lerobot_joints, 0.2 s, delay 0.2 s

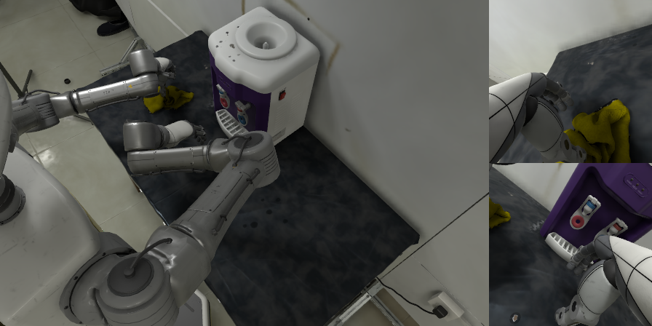R joints 77 7 -103 106 33 -99 134, 507 139 99, 14 -2 -99, 97 -18 14, 66, tips 12 10 134, 25 92 135, 6 92 135, -11 93 132. L joints 24 42 -32 94 15 -76 66, 673 399 59, 0 0 -100, -87 -50 0, 71, tips 11 -7 134, 25 -94 135, 7 -94 135, -12 -95 131. Torso joints 759. Base. Camera 100 -424 1088, 41 32 -85, 64 -77 1
{"right_j1.pos": 77.0, "right_j2.pos": 7.4, "right_j3.pos": -103.1, "right_j4.pos": 105.7, "right_j5.pos": 32.6, "right_j6.pos": -99.4, "right_j7.pos": 134.4, "right_grip.pos": 64, "right_thumb_x.pos": 11.9, "right_thumb_y.pos": 9.6, "right_thumb_z.pos": 134.0, "right_index_x.pos": 24.7, "right_index_y.pos": 92.2, "right_index_z.pos": 135.5, "right_middle_x.pos": 6.4, "right_middle_y.pos": 92.4, "right_middle_z.pos": 135.4, "right_ring_x.pos": -11.3, "right_ring_y.pos": 93.1, "right_ring_z.pos": 131.6, "left_j1.pos": 24.3, "left_j2.pos": 42.4, "left_j3.pos": -31.8, "left_j4.pos": 94.3, "left_j5.pos": 15.0, "left_j6.pos": -76.3, "left_j7.pos": 66.2, "left_grip.pos": 69, "left_thumb_x.pos": 11.5, "left_thumb_y.pos": -7.0, "left_thumb_z.pos": 133.8, "left_index_x.pos": 24.9, "left_index_y.pos": -94.4, "left_index_z.pos": 134.9, "left_middle_x.pos": 6.5, "left_middle_y.pos": -94.5, "left_middle_z.pos": 135.0, "left_ring_x.pos": -11.8, "left_ring_y.pos": -95.1, "left_ring_z.pos": 131.4, "t1.pos": 758.9, "forward.pos": 0.0, "left.pos": 0.0, "turn_left.pos": 0.0}

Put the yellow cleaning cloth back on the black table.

{"right_j1.pos": 77.0, "right_j2.pos": 7.4, "right_j3.pos": -103.1, "right_j4.pos": 105.7, "right_j5.pos": 32.6, "right_j6.pos": -99.4, "right_j7.pos": 134.4, "right_grip.pos": 64, "right_thumb_x.pos": 11.7, "right_thumb_y.pos": 9.7, "right_thumb_z.pos": 134.0, "right_index_x.pos": 24.7, "right_index_y.pos": 92.3, "right_index_z.pos": 135.5, "right_middle_x.pos": 6.4, "right_middle_y.pos": 92.2, "right_middle_z.pos": 135.4, "right_ring_x.pos": -11.2, "right_ring_y.pos": 93.3, "right_ring_z.pos": 131.6, "left_j1.pos": 25.0, "left_j2.pos": 43.8, "left_j3.pos": -30.1, "left_j4.pos": 98.8, "left_j5.pos": 16.9, "left_j6.pos": -81.0, "left_j7.pos": 65.6, "left_grip.pos": 69, "left_thumb_x.pos": 11.4, "left_thumb_y.pos": -7.1, "left_thumb_z.pos": 133.8, "left_index_x.pos": 24.4, "left_index_y.pos": -95.0, "left_index_z.pos": 134.7, "left_middle_x.pos": 6.6, "left_middle_y.pos": -94.3, "left_middle_z.pos": 135.0, "left_ring_x.pos": -11.7, "left_ring_y.pos": -95.3, "left_ring_z.pos": 131.4, "t1.pos": 758.9, "forward.pos": 0.0, "left.pos": -0.1, "turn_left.pos": 0.0}
